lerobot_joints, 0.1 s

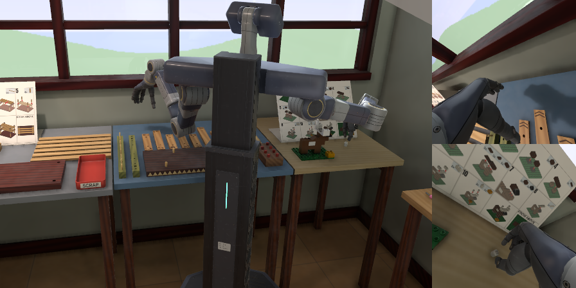R joints 50 76 -86 46 99 -52 -37, 649 -388 51, -1 0 -100, 91 41 -1, 17, tips 15 24 124, 16 69 126, 6 43 74, -10 40 66, -21 39 60. L joints 34 48 16 90 -18 -98 3, 434 580 167, 0 0 -100, -50 -87 0, 96, tips 15 12 123, 21 -106 124, 4 -106 125, -13 -107 122, -28 -104 102. Torso joints 524. Base. Camera -1363 -300 804, 88 25 -39, 29 -96 3
{"right_j1.pos": 50.2, "right_j2.pos": 76.3, "right_j3.pos": -86.3, "right_j4.pos": 45.8, "right_j5.pos": 98.8, "right_j6.pos": -51.7, "right_j7.pos": -37.0, "right_grip.pos": 17, "right_thumb_x.pos": 15.3, "right_thumb_y.pos": 24.4, "right_thumb_z.pos": 124.3, "right_index_x.pos": 15.6, "right_index_y.pos": 68.9, "right_index_z.pos": 125.6, "right_middle_x.pos": 5.8, "right_middle_y.pos": 43.4, "right_middle_z.pos": 74.3, "right_ring_x.pos": -10.0, "right_ring_y.pos": 40.3, "right_ring_z.pos": 66.2, "right_little_x.pos": -21.2, "right_little_y.pos": 38.8, "right_little_z.pos": 59.7, "left_j1.pos": 33.9, "left_j2.pos": 47.7, "left_j3.pos": 15.6, "left_j4.pos": 89.9, "left_j5.pos": -18.4, "left_j6.pos": -98.5, "left_j7.pos": 2.7, "left_grip.pos": 100, "left_thumb_x.pos": 15.0, "left_thumb_y.pos": 12.0, "left_thumb_z.pos": 123.1, "left_index_x.pos": 21.1, "left_index_y.pos": -105.7, "left_index_z.pos": 124.2, "left_middle_x.pos": 4.0, "left_middle_y.pos": -106.2, "left_middle_z.pos": 125.3, "left_ring_x.pos": -12.6, "left_ring_y.pos": -106.9, "left_ring_z.pos": 121.5, "left_little_x.pos": -28.2, "left_little_y.pos": -104.4, "left_little_z.pos": 102.2, "t1.pos": 524.1, "forward.pos": 0.0, "left.pos": 0.0, "turn_left.pos": 0.0}

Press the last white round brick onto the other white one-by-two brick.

{"right_j1.pos": 49.7, "right_j2.pos": 74.9, "right_j3.pos": -86.0, "right_j4.pos": 44.7, "right_j5.pos": 98.6, "right_j6.pos": -51.2, "right_j7.pos": -38.6, "right_grip.pos": 17, "right_thumb_x.pos": 15.4, "right_thumb_y.pos": 24.4, "right_thumb_z.pos": 124.3, "right_index_x.pos": 15.4, "right_index_y.pos": 69.1, "right_index_z.pos": 125.6, "right_middle_x.pos": 5.7, "right_middle_y.pos": 43.3, "right_middle_z.pos": 74.3, "right_ring_x.pos": -10.0, "right_ring_y.pos": 40.3, "right_ring_z.pos": 65.4, "right_little_x.pos": -20.9, "right_little_y.pos": 38.7, "right_little_z.pos": 59.7, "left_j1.pos": 33.9, "left_j2.pos": 47.7, "left_j3.pos": 15.6, "left_j4.pos": 89.9, "left_j5.pos": -18.4, "left_j6.pos": -98.5, "left_j7.pos": 2.7, "left_grip.pos": 100, "left_thumb_x.pos": 15.0, "left_thumb_y.pos": 12.0, "left_thumb_z.pos": 123.1, "left_index_x.pos": 21.1, "left_index_y.pos": -105.6, "left_index_z.pos": 124.2, "left_middle_x.pos": 4.0, "left_middle_y.pos": -106.2, "left_middle_z.pos": 125.3, "left_ring_x.pos": -12.6, "left_ring_y.pos": -106.9, "left_ring_z.pos": 121.5, "left_little_x.pos": -28.2, "left_little_y.pos": -104.4, "left_little_z.pos": 102.2, "t1.pos": 524.1, "forward.pos": 0.0, "left.pos": -0.3, "turn_left.pos": 0.0}
